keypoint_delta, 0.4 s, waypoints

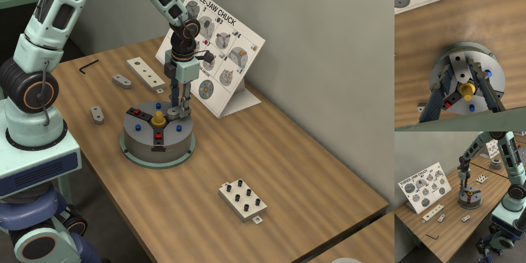R 21 931 1169, 0 100 1, 57 0 -82, 39. Base. Camera 1049, 5 66 75, 100 -8 0

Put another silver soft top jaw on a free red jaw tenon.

R441460513484499497515500507 B500500500
